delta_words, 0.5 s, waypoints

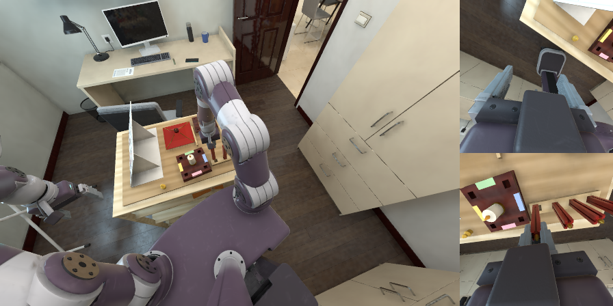R -101 714 458, 0 100 0, 94 0 34, 19. L -506 547 109, 0 100 0, 79 0 61, 94. Base. Head -38 60. Camera 912, 0 87 50, 100 0 0

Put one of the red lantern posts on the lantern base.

R left 143 up 29 away 30 ccw 3 close 10 L left 1 B500500500 E501500
